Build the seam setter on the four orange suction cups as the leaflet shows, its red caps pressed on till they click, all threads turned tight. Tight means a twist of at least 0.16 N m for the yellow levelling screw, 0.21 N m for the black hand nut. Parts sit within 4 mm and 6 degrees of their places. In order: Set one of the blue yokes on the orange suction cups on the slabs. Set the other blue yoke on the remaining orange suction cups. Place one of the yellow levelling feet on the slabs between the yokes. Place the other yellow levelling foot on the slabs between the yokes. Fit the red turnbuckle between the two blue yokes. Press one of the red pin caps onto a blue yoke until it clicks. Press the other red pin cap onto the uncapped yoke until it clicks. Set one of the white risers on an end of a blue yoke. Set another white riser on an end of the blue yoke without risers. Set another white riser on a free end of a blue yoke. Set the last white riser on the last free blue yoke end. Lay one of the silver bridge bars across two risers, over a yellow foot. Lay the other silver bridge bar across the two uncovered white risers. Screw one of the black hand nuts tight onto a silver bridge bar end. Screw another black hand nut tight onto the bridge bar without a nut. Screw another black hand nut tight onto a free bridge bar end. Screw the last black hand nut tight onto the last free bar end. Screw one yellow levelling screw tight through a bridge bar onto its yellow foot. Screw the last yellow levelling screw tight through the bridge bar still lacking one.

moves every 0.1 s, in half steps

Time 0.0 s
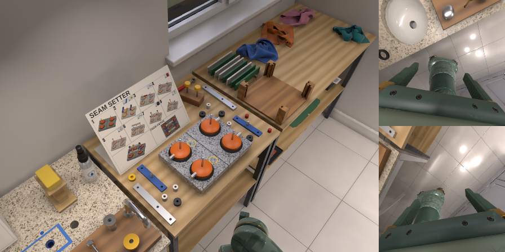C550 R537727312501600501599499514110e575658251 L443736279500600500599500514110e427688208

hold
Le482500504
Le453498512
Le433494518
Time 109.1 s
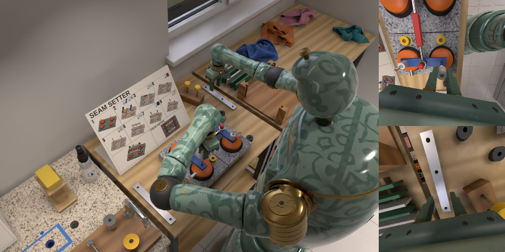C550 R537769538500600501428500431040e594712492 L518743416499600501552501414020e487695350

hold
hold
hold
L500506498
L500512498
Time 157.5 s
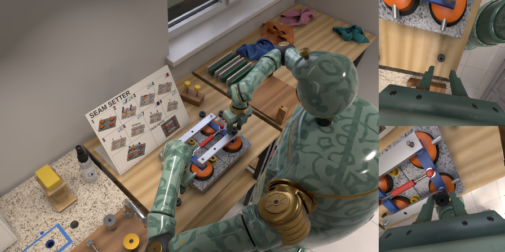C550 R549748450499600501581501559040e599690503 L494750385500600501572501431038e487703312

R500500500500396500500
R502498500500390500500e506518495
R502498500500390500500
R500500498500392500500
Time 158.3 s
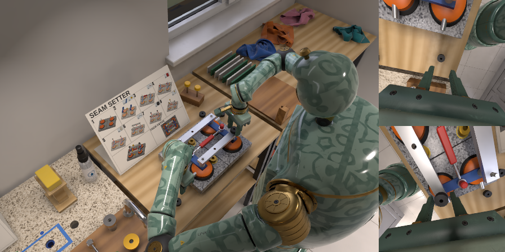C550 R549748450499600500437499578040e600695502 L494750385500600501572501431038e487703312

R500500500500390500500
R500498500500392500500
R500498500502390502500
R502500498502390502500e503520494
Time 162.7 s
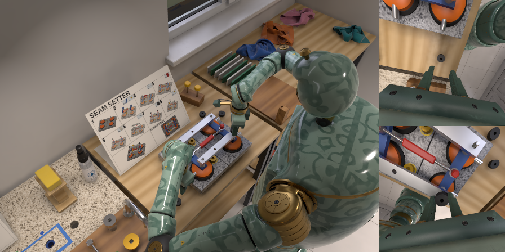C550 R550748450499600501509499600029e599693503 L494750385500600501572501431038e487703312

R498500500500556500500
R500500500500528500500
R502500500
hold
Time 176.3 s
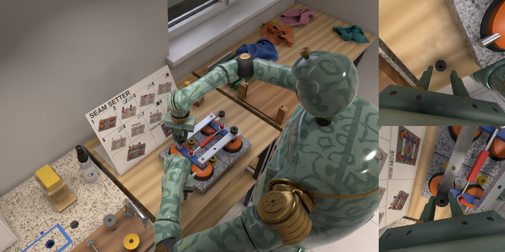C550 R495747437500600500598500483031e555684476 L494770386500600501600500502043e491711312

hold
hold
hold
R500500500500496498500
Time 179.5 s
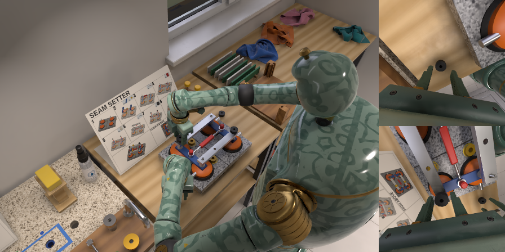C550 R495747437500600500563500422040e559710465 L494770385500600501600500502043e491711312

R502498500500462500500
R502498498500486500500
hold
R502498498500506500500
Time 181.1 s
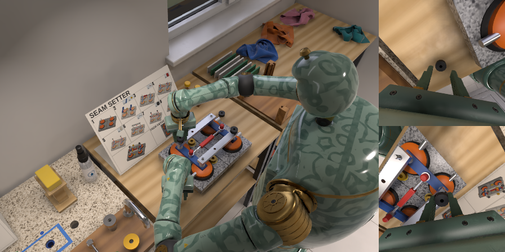C550 R495747437499600500401499485030e558703471 L494770385500600501600500502043e491711312

R502498500502616498500e495484507
R502498500500614498500
R502498500500614498500
R502498500500616498500
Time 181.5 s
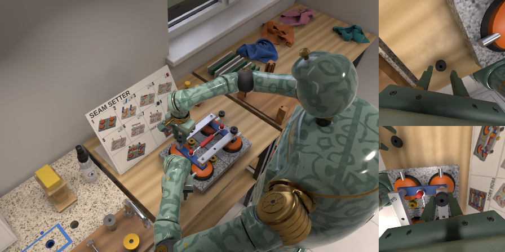C550 R494747437500600501425499566030e557699473 L494770385500600501600500502043e491712312

R502498500500616498500
R502498500500614498500
R502498500500614500500e498486504
R502498500500616500500
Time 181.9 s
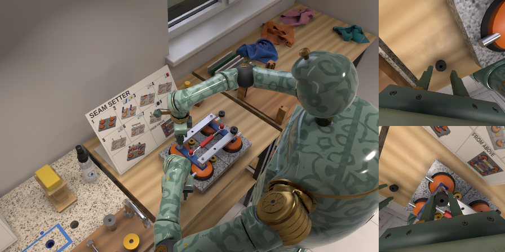C550 R494747437500600500501500600030e557694474 L494770385500600501600500502043e491711312

R502498500500614500500
R502498500500616500500
R502498500500616498500
R502498500500616498500
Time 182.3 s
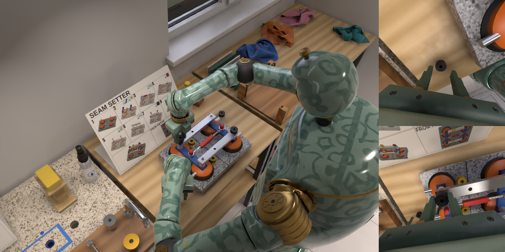C550 R494747437500600500577500563029e556690476 L494770385500600501600500502043e491711312

R502498500502616500500
R502498500502610500500e496484502
R502498500500592498500
R502498500500570498500
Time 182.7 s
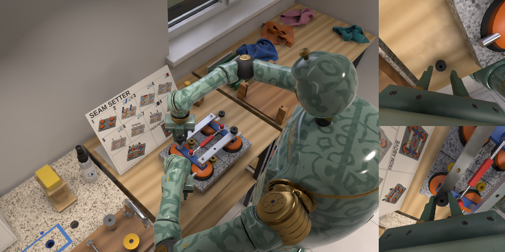C550 R495747437500600500600500494029e555686476 L494770385500600501600500502043e491712312

R502498500500538500500
R502498500500512500500
hold
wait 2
R502498500500500500511
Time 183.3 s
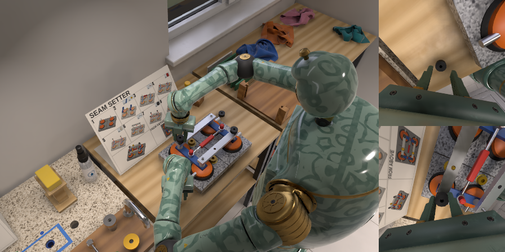C550 R495747437500600500599500483029e555685476 L494770385500600501600500502043e491712312

hold
hold
hold
R500500498500496498500
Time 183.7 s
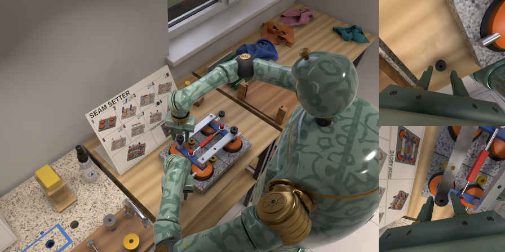C550 R495747437500600500599500483040e555685477 L494770385500600501600500502043e491712312

R500500498500474500500
R500498500500446500500
R502498500500418500500
R502500500500396500500
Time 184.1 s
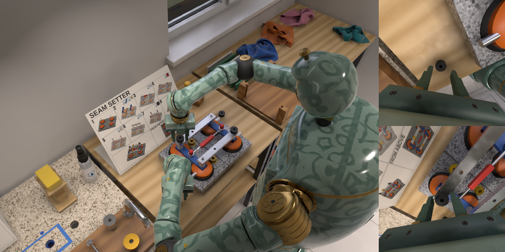C550 R495747437500600500598500521040e555686476 L494770385500600501600500502043e491712312

R500500500500388500500
R500500500500386500500
R502500498498386500500
R502498498498384500500
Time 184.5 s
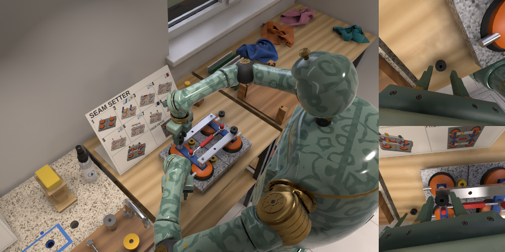C550 R495747437500600500549500587040e556691475 L494770385500600501600500502043e491712312

R502500500500384500500e505526493
R500500500500386502500
R500500500500386500500
R502500500500384500500
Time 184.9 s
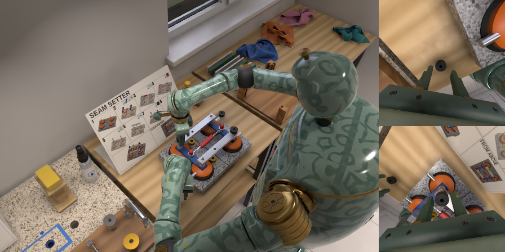C550 R495747437500600500464500593040e557696474 L494770385500600501600500502043e491712312

R500498500500386500500
R500498500500386500500
R500500498500386500500e505524489
R502500500498386500500
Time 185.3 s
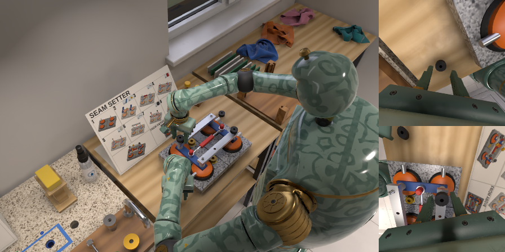C550 R495747437500600500406500533040e557700472 L494770385500600501600500502043e491712312

R502500500498386500500
R502500500500384502500
R500498498500386502500
R500498498500386500500
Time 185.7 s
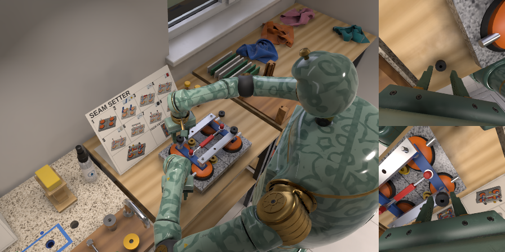C550 R495747437500600500414500450040e558704470 L494770385500600501600500502043e491712312

R500500500500386500500e503522486
R502500500498384500500
R502500500498384502500
R500498500500386502500
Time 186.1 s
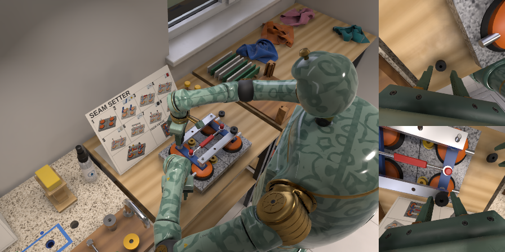C550 R495747437500600500482500402040e559708468 L494770385500600501600500502043e491712312

R500498500500386500500e502518484
R500500500500388500500
R500500498500408500500
R502500498500430500478
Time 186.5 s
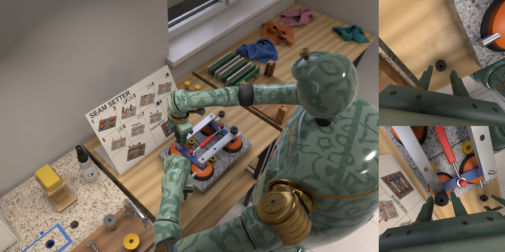C550 R494747437500600500558500419040e559711464 L494770385500600501600500502043e491712312

R502498500500462500500
hold
hold
R502500500498504500500
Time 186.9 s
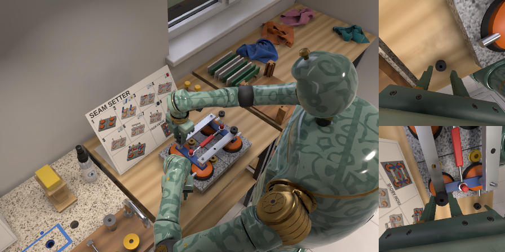C550 R494747437500600501571500430029e559711464 L494770385500600501600500502043e491712312

R502500500498526500500
R502500500500556500500
R502500500500584500500e501492508
R502500500500604500500
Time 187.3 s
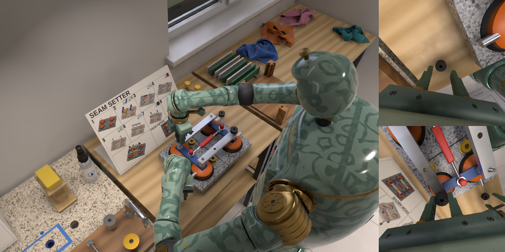C550 R494747437500600500540500409029e559710465 L494770385500600501600500502043e491711312

R502500498500614500500
R502500498500616500500
R504500498502614500500e499486512
R504500498502614500500
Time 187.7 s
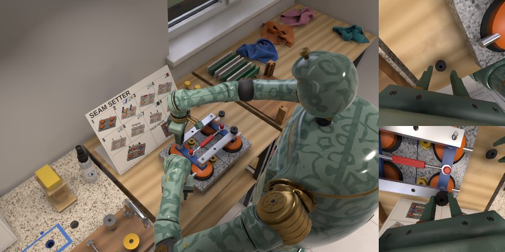C550 R494747437500600500457500410029e559707468 L494770386500600501600500502043e491711312

R504500498502616498500
R502500498502616498500
R502500498502614498500e497484506
R502500498502614498500
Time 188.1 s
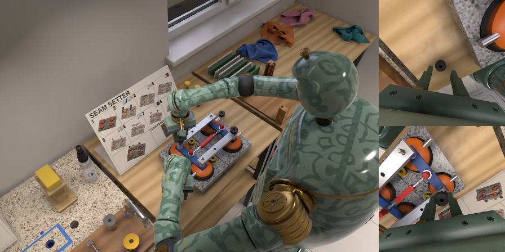C550 R494747437499600500403499475029e558703471 L494770386500600501600500502043e491711312

R502500498502614498500
R502500498500614498500
R502500498500614498500
R502500498500616496500
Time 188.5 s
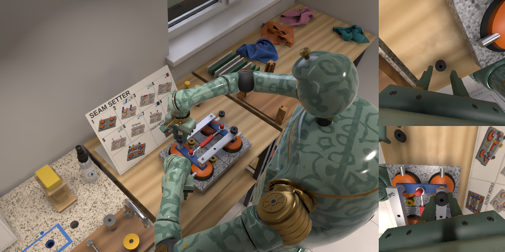C550 R495747437499600501418499557029e558698473 L494770385500600501600500502043e491711312

R502500498500616496500e494484503
R500500498500614498500
R500500498500614498500
R500500498498614498500
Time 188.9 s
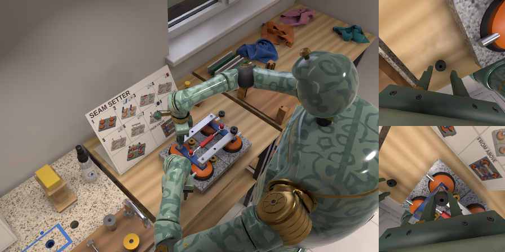C550 R495747437499600501491499600029e557694474 L494770385500600501600500502043e491712312

R500500500498614498500
R500500500498616498500
R500500500500616498500e498486502
R500500500500616500500
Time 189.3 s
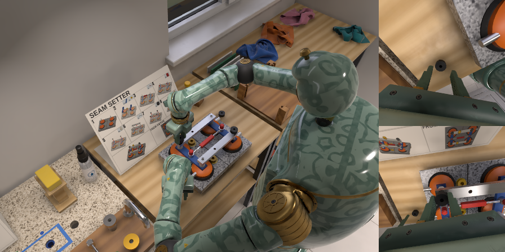C550 R495747437500600501570500571029e556690475 L494770385500600501600500502043e491711312

R500500500500614500500
R500500500500612500500
R500500502500594500500
R500500502500570500500
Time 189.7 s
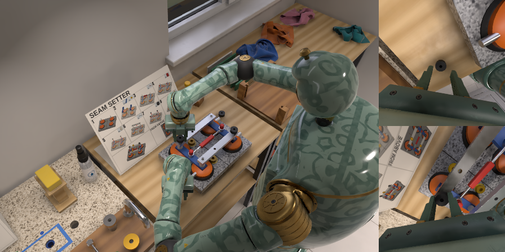C550 R495747437500600500600500499029e555686476 L494770385500600501600500502043e491711312

R500500502500538500500
hold
hold
R502500502500500500511
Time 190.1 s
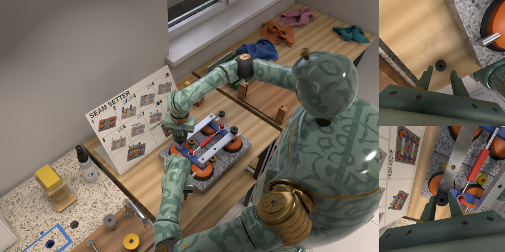C550 R495747437500600500598500483029e555685476 L494770385500600501600500502043e491711312

hold
hold
R500498498
R500498498500494500500
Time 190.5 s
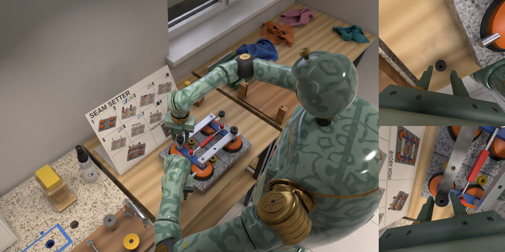C550 R495748437500600500598500482040e555685476 L494770385500600501600500502043e491711312

R500498500500472500500
R502500500500446500500
R502500500500418500500
R500498498500398500500
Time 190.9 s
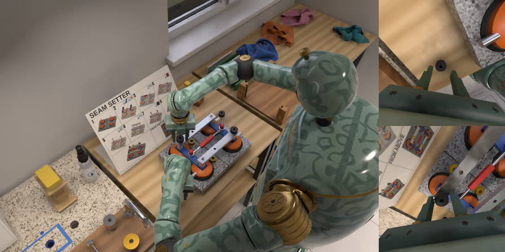C550 R495747437500600500598500521040e556686476 L494770385500600501600500502043e491711312

R500498500500388500500e506528495
R502500500498384500500
R502500500498384500500
R500500500500386500500
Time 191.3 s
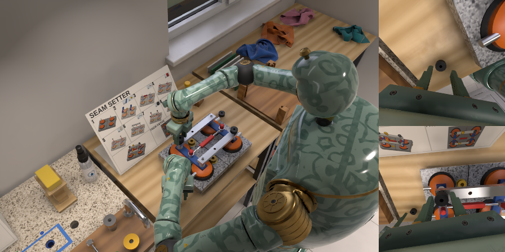C550 R495747437500600500548500587040e557692475 L494770385500600501600500502043e491711312

R500500498500384500500
R500500498500384502500
R502498500500386502500
R502500500500386500500
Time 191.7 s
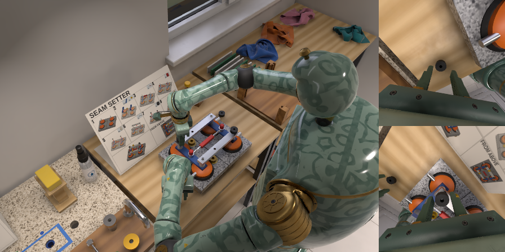C550 R495747437500600500464500593040e557696474 L494770385500600501600500502043e491711312

R500500498500386500500e503524490
R500500498500386500500
R502498500500386500500
R502498502500386500500
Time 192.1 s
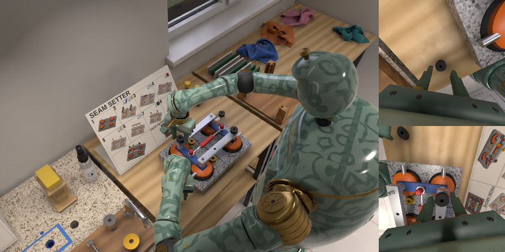C550 R495747437500600500406500533040e558700472 L494770385500600501600500502043e491711312

R502500500500386500500
R500500498498386500500
R500500498498386502500e503524488
R500500500500384502500
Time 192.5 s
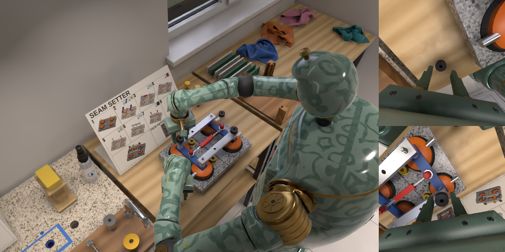C550 R495747437500600500413500450040e558704470 L494770385500600501600500502043e491711312

R502498500500384500500
R502498500500386500500
R500500500498386502500e505520486
R500500500498386502500
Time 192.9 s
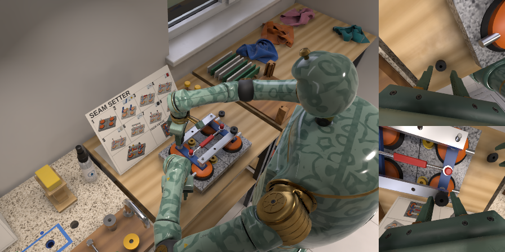C550 R495747437500600500482500402040e559708467 L494770385500600501600500502043e491711312

R502500500500386500500
R502500500500388500500e501518486
R500498498500406500500
R500500498500430502478
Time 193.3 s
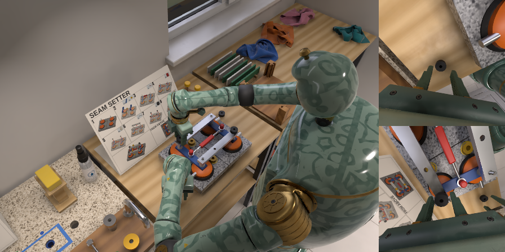C550 R495748437500600500559500419040e559711465 L494770385500600501600500502043e491712312

R500498500500462502500
hold
hold
R502500500500504500500
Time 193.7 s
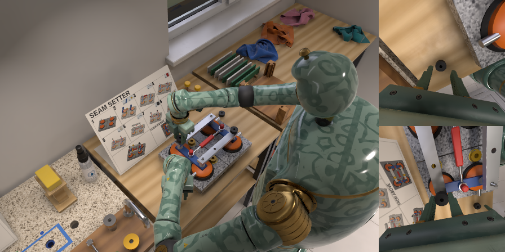C550 R494747437500600500571500430030e559712464 L494770385500600501600500502043e491711312

R502500500500526500500
R502500500500554500500
R502500500500584500500
R504500500500606498500e499488510
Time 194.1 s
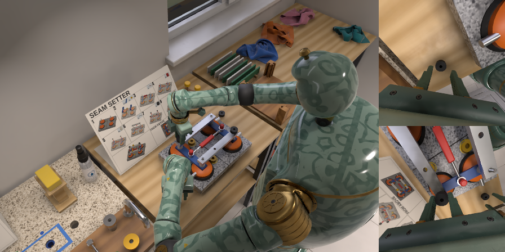C550 R494747437500600500541500409030e559710466 L494770385500600501600500502043e491711312

R504500500500614498500
R504500498502616498500
R504500498502618498500
R504500498500618498500e497486510
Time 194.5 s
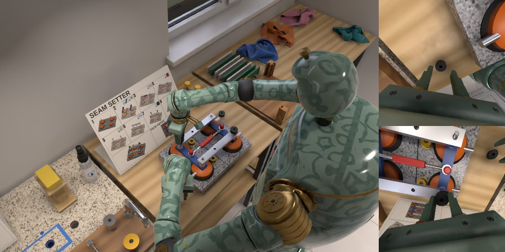C550 R494747437500600500468500405030e558706468 L494770386500600501600500502043e491711312

R504500498500616500500
R504500498500616500500
R502500498500618498500
R502500498500616498500
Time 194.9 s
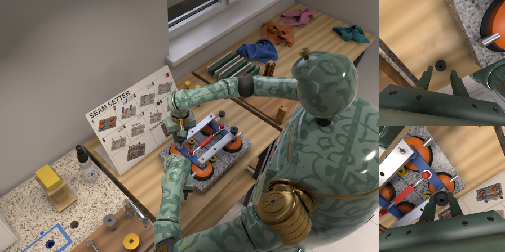C550 R494747438499600500403500474030e558703471 L494770386500600501600500502043e491711312

R502500498500616498500e497484506
R502500498500614498500
R502500498500614498500
R502500498500614498500
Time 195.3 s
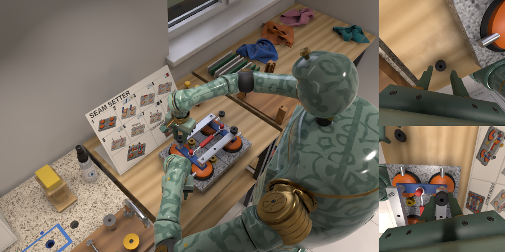C550 R495748437499600500418499557030e558699473 L494770385500600501600500502043e491711312

R500500498500616498500
R500500498500616498500e496486502
R500500498500614498500
R500500498500614498500
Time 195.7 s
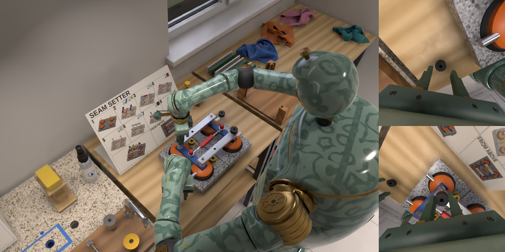C550 R495748437500600501490499600030e557695474 L494770385500600501600500502043e491711312

R500500500500616500500
R500500500500616500500
R500500500500614500500
R500500500500614500500
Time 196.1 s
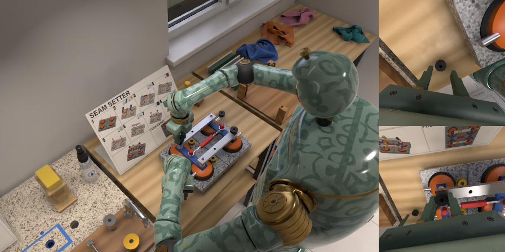C550 R495748437500600500570500572029e556690475 L494770385500600501600500502043e491711312

R500500500500616500500e496486502
R500500500502612500500
R500500502502594500500
R500500502500570500500
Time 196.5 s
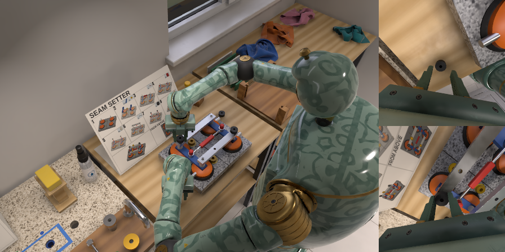C550 R495748437500600500600500500029e555686476 L494770385500600501600500502043e491711312

R500500502500538500500
hold
R502500502502502498500
hold
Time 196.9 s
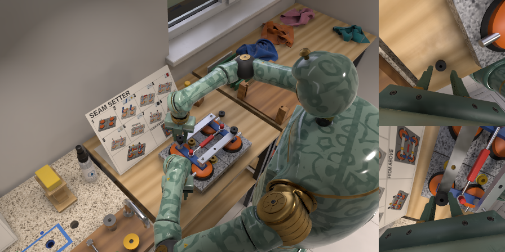C550 R495748437500600500598500482029e555685476 L494770385500600501600500502043e491711312

hold
R502500502500498500511
hold
hold
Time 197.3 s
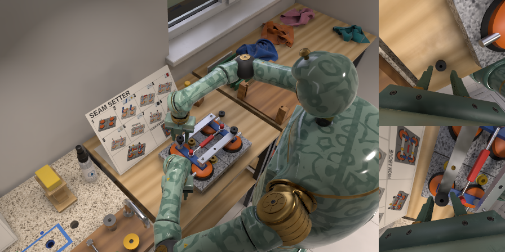C550 R495748437500600500599500483040e555685476 L494770385500600501600500502043e491711312

hold
R500498498500496500500
R500498498500474500500
R500498498500446500500
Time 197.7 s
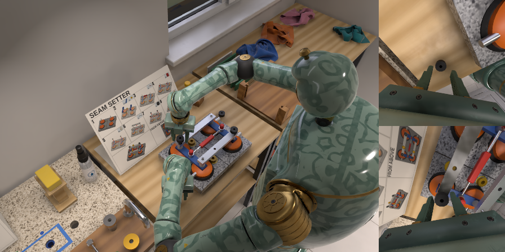C550 R495748437500600500600500491040e555686476 L494770385500600501600500502043e491711312

R500500500500418500500
R502500500500396500500
R502498500500386500500
R502500500500386500500
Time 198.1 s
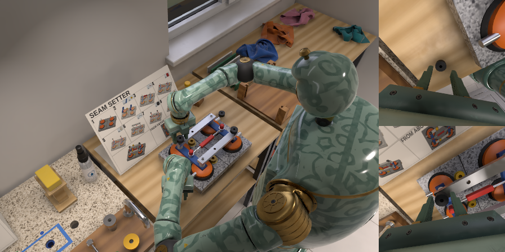C550 R495748437500600500580500559040e556689476 L494770385500600501600500502043e491711312

R500500498498386500500e503528494
R500500498498386500500
R500500500500386500500
R502498500500386502500
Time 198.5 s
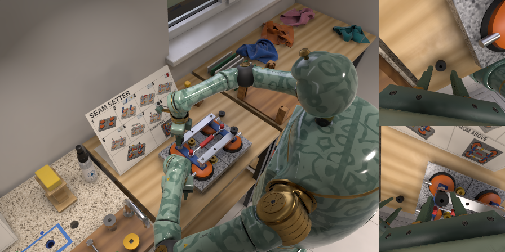C550 R494748437500600500507500600040e557694474 L494770385500600501600500502043e491712312

R502498498500386502500
R502500500500384500500
R500500500500384500500
R500500500500384500500e503524488
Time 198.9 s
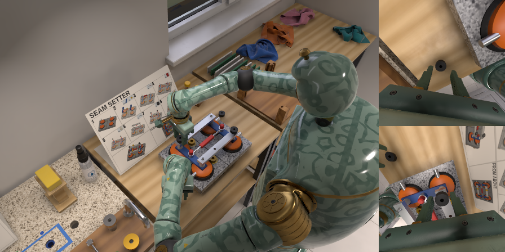C550 R495748437500600500428500570040e557698473 L494770385500600501600500502043e491712312

R502500498500386500500
R502500498500386500500
R500500500500386502500
R500498500498386502500
